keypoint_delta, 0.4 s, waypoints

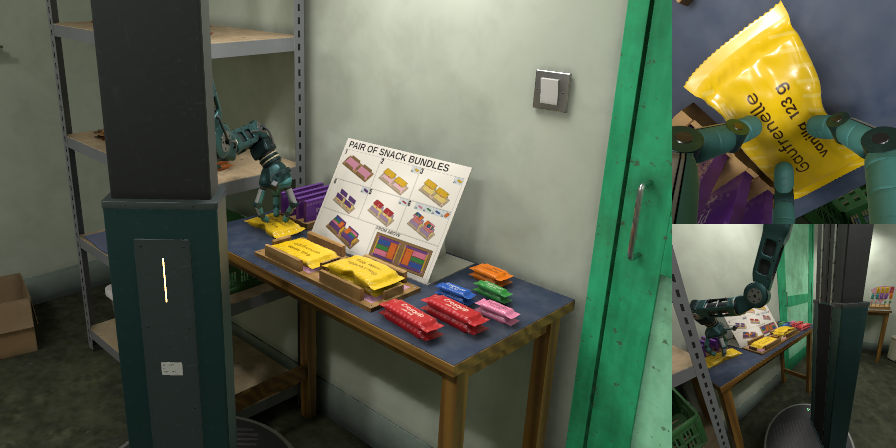R -168 694 1957, 0 100 0, -89 0 45, 45, tips 0 -30 152, 27 15 151, -27 16 151. Base. Camera 730, 0 34 94, 100 -1 0

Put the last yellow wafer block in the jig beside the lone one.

R500507500482500509518500491t500510498i488493496m513493497 B500500500
